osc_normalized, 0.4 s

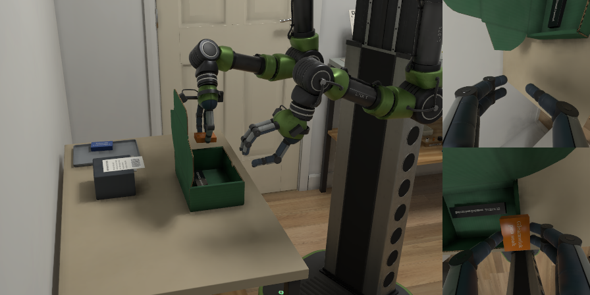R 408 -239 124, 7 0 -100, -41 -91 -3, 40, tips 0 -29 145, 12 28 146, -12 28 146. L 501 74 203, 75 -33 -57, -52 24 -82, 30, tips 0 24 145, 12 -23 146, -12 -23 146. Base. Camera 1262 920 754, -56 -71 -42, -79 62 0

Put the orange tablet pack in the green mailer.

[0.163, 0.441, -0.068, 0.002, 0.087, 0.005, 0.60, 0.000, 0.000, 0.000, 0.000, 0.000, 0.000, 0.000, 0.000, 0.000, 0.001, 0.002, -0.001, 0.000, 0.000, 0.000, 0.52, 0.000, 0.000, 0.000, 0.000, 0.000, 0.000, 0.000, 0.000, 0.000, 0.000, 0.000, 0.000]
